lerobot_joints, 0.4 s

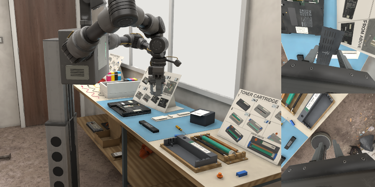R joints 126 41 -122 123 -70 19 -12, 450 -290 1142, 0 0 -100, 0 -100 0, 30. L joints 87 68 -104 114 -75 -8 68, 410 450 958, 1 0 -100, 92 39 1, 61. Torso joints 837. Base. Camera 500 -1608 1457, -10 97 -24, 100 10 0
{"right_j1.pos": 126.5, "right_j2.pos": 40.6, "right_j3.pos": -122.0, "right_j4.pos": 122.7, "right_j5.pos": -69.8, "right_j6.pos": 19.1, "right_j7.pos": -12.1, "right_grip.pos": 28, "left_j1.pos": 87.4, "left_j2.pos": 67.9, "left_j3.pos": -104.2, "left_j4.pos": 113.5, "left_j5.pos": -74.6, "left_j6.pos": -7.8, "left_j7.pos": 67.6, "left_grip.pos": 56, "t1.pos": 836.6, "forward.pos": 0.0, "left.pos": 0.0, "turn_left.pos": 0.0}

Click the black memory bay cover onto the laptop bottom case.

{"right_j1.pos": 126.5, "right_j2.pos": 40.6, "right_j3.pos": -121.9, "right_j4.pos": 122.8, "right_j5.pos": -69.8, "right_j6.pos": 19.0, "right_j7.pos": -12.0, "right_grip.pos": 28, "left_j1.pos": 85.0, "left_j2.pos": 78.1, "left_j3.pos": -102.7, "left_j4.pos": 120.9, "left_j5.pos": -75.1, "left_j6.pos": -10.2, "left_j7.pos": 96.1, "left_grip.pos": 50, "t1.pos": 836.6, "forward.pos": 0.0, "left.pos": 0.0, "turn_left.pos": 0.0}
